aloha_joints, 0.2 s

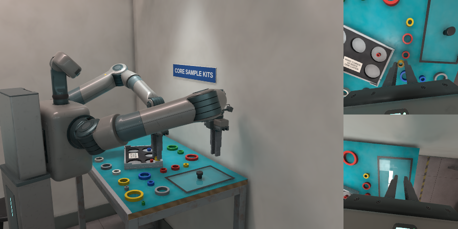R joints 123 54 -121 98 -72 83 -127, 600 -389 128, 0 0 -100, -26 -96 0, 22. L joints 116 -4 -108 102 113 -67 98, 453 -142 81, 0 0 -100, 2 -100 0, 25. Torso joints 569. Camera -435 -1243 612, 65 73 -22, 74 -67 -1
[2.023, -0.070, -1.882, 1.780, 1.970, -1.166, 1.713, 0.19, 2.139, 0.939, -2.118, 1.712, -1.265, 1.455, -2.209, 0.17, 0.569]

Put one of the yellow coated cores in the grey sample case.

[2.023, 0.083, -1.926, 1.844, 1.948, -1.175, 1.620, 0.10, 2.141, 0.939, -2.118, 1.712, -1.264, 1.456, -2.209, 0.17, 0.568]
